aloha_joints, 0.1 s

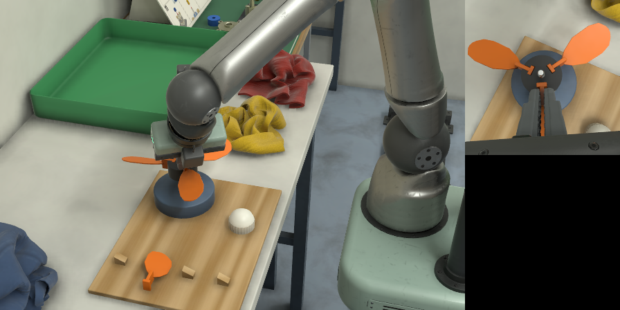R joints -26 10 18 112 -35 71 -60, 412 189 118, 26 -44 -86, -87 -49 0, 4. Torso joints 397. Camera 74 1066 816, 22 -77 -59, -96 -27 -1
[-0.462, 0.172, 0.308, 1.955, -0.607, 1.233, -1.050, 0.03, 0.397]

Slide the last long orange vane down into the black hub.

[-0.463, 0.179, 0.307, 1.964, -0.612, 1.221, -1.039, 0.00, 0.397]
